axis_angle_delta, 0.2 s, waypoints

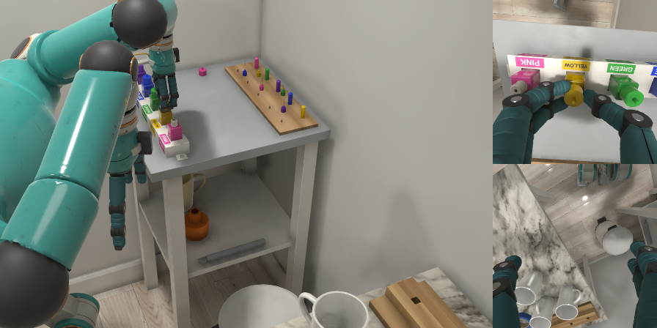R 331 -184 241, 0 0 -100, 0 100 0, 126, tips 0 -75 146, 12 74 147, -12 74 147. L 315 370 89, 0 -1 -100, -43 90 -1, 14, tips 0 17 145, 12 -13 146, -12 -14 146. Base. Camera 504 -875 847, 1 80 -60, 100 0 2

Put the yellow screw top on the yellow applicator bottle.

right position: 0.0 0.0 0.0
left position: 0.0 0.0 -0.1; rotation: 0.00 0.00 1.00 0.5; gripper: 1.3; thumb: 0.0 0.1 0.0; index: 0.0 -0.1 0.0; middle: 0.0 -0.1 0.0
base: 0.0 0.0 0.0
